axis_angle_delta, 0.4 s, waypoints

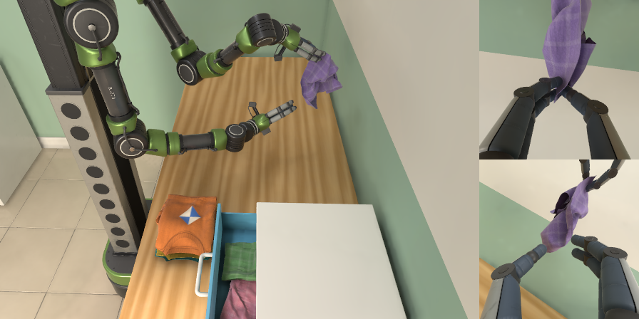R 604 12 1018, 87 30 40, 1 -82 58, 38, tips 0 -28 146, 12 27 147, -12 27 146. L 685 35 1208, 87 2 -50, -4 100 -2, 0, tips 0 7 147, 12 -3 147, -12 -5 148. Base. Camera 470 -1089 1765, -3 74 -67, 100 3 -1

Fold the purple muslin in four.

right position: 0.6 -0.3 -0.4; rotation: 0.13 0.06 0.99 3.8; gripper: 4.0; thumb: 0.0 -0.1 0.0; index: 0.0 0.1 0.0; middle: 0.0 0.1 0.0
left position: -0.4 0.0 0.0; rotation: 0.01 -0.01 -1.00 9.9; thumb: 0.0 -2.7 -1.6; index: 0.0 1.9 -1.0; middle: 0.0 2.3 -1.2
base: 0.0 0.0 0.0
